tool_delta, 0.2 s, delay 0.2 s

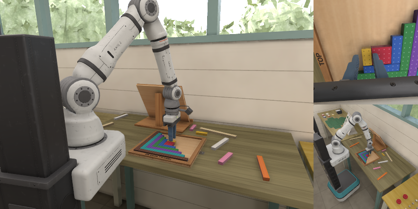R 68 401 955, 0 100 0, -43 0 -90, 27. Base. Camera 440, 0 24 97, 100 2 0

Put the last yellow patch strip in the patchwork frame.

R545455472500500500507 B500500500
